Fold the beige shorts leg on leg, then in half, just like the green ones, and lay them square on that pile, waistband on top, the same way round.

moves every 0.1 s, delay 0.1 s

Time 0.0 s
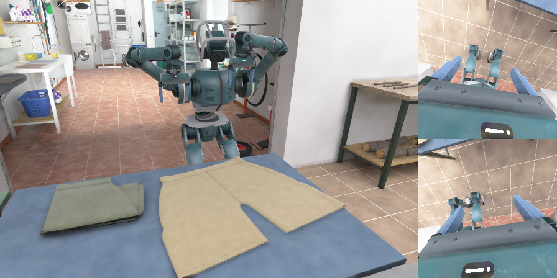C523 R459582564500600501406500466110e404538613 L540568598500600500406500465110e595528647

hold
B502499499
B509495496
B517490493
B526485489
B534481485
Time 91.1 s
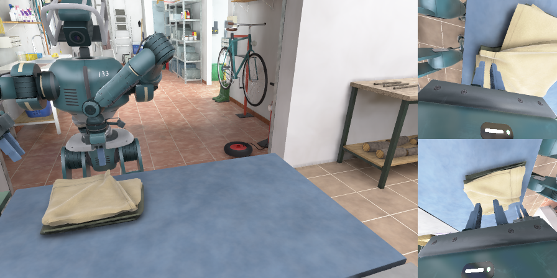C523 R362589428535593512467500594026e274548449 L401620476500600501533501406013e459519484

L503507503
L504509502
L504511502e497502498
L504511502
L503512502
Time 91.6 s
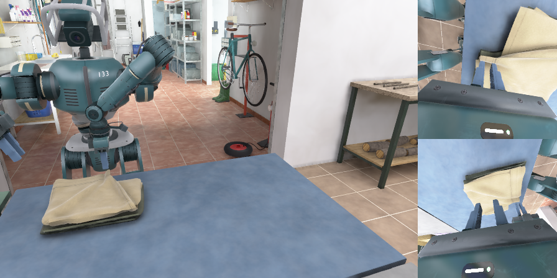C523 R362589428535593513467500594026e274548449 L403625477500600501533501405013e458520484

L503513502
L503513501
L502512500
L501511500
L501510501
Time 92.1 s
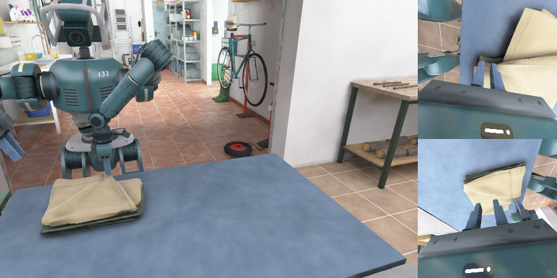C523 R362589428535593512467500594026e274548449 L404632478500600501533501405013e457523481

L501509500
L501507500
L500504500
hold
hold
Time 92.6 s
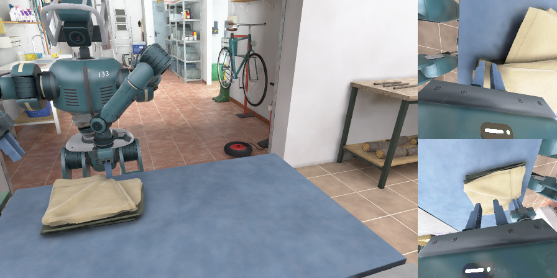C523 R362589428535593512467500594026e274548449 L405636478500600501533501406013e456526480

hold
L500501500
L500502500
L500503500
L500503500
hold
L500502500
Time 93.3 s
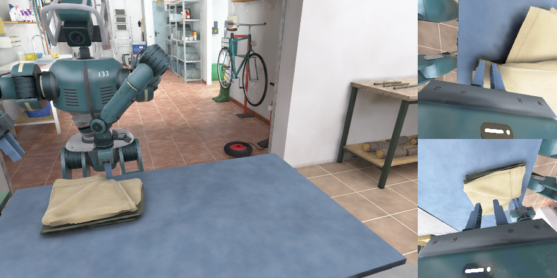C523 R362589428535593513467500594026e274548449 L405637478500600501533500405013e456527479

L500503500
hold
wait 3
L500503501
hold
hold
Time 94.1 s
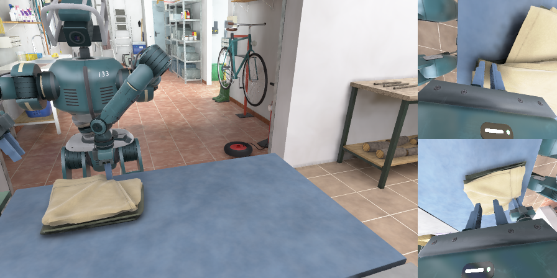C523 R362589428535593512467500594026e274548449 L405637478500600500533500405014e456527479

hold
L500502500
hold
hold
L500503501
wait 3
L500496501500500500540
L500490501500499500540
L501485500500499500540
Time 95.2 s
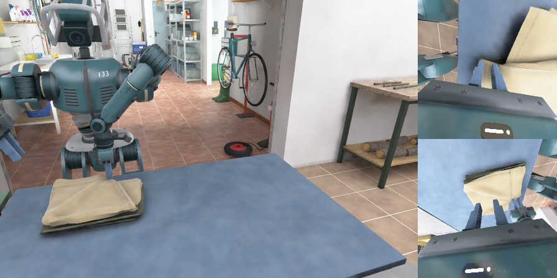C523 R362589428535593513467500594026e274548449 L405636478500600500533500406023e456527479

L501481500500500500538
L502479500
L503478500500500501500
L506477499500500503500
L509476498499500504500
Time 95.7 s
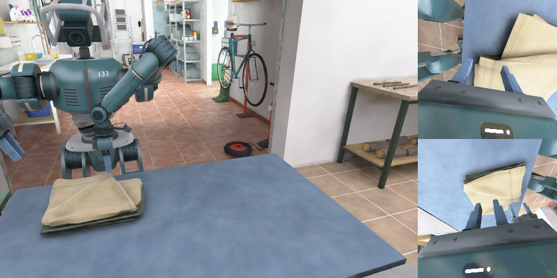C523 R362589428535593513467500594026e274548449 L406625478499600500533500406066e461520484

L514476497498500505500
L517476496498500507500e535491531
L520477495498500508500
L521477494497500508500
L521478495497500508500
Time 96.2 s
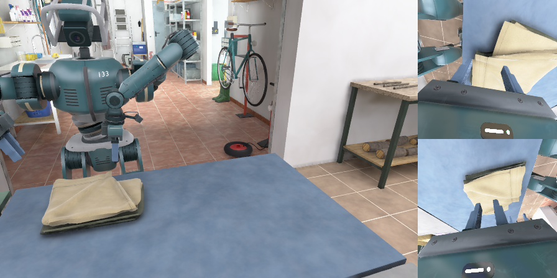C523 R362589428535593513467500594026e274548449 L415612476487599496533500406066e478516499

L521480495497500507500
L521482494498500506500
L520484494498500506500
L520485493498500506500
L519486493498500506500
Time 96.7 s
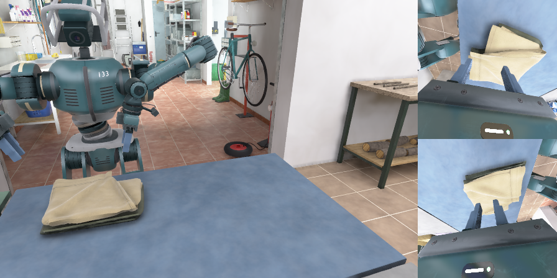C523 R362589428535593513467500594026e274548449 L427601473473596491533500406066e497523522

L518488494499500505500
L517490495499500504500
L515492495498500503500
L513494495498500503500
L507497497
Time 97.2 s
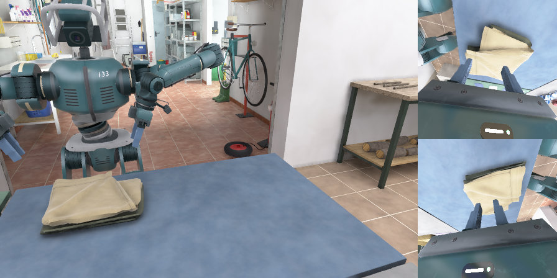C523 R362589428535593513467500594026e274548449 L436595470465593488533500406066e503529533

L502499499
hold
hold
R498498506500500500540 L501497504501500500540
R495497512500500500540 L501494507501500499540
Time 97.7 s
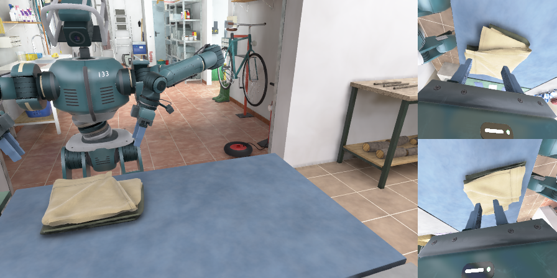C523 R362589428535593513467500594026e274548449 L436595470465593488533500406066e503529533

R492495517499500501540 L502492510500500499540e500496510
R491494519499500501540 L502490511500500498532
R490493521500500501540 L503489512
R490494523500500502540 L503488513501500498500
R490494524500499502540e490496511 L503488514501500498500
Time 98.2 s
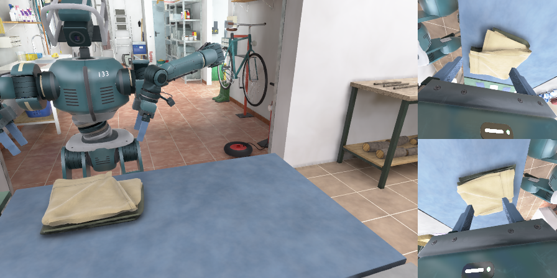C523 R357586439533594511467500594073e268548455 L438589477467594489533500406110e504528540

R489493523500500502537 L503488514501500498500
R490493522 L502489513
R491494521499500501500 L502489511501500498500
R492495517 L502491509
R494496513500499501500 L501493508500500499500
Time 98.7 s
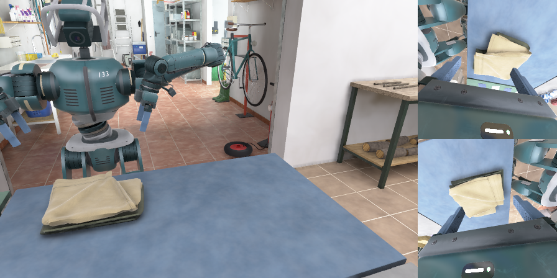C523 R352583450531595510467501594110e264547460 L439584483470595490533500406110e504529545

R497498508 L501497505
R499500503
hold
hold
hold
